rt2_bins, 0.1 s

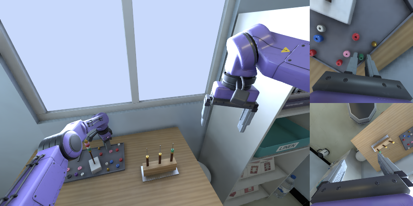R 479 -100 448, 0 0 -100, 0 100 0, 94. L 627 466 30, 0 0 -100, 54 84 0, 25. Base. Camera 138 22 699, 83 21 -51, 24 -97 0

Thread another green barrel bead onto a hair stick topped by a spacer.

0 128 128 128 128 128 128 0 128 128 128 128 128 128 187 128 128 128
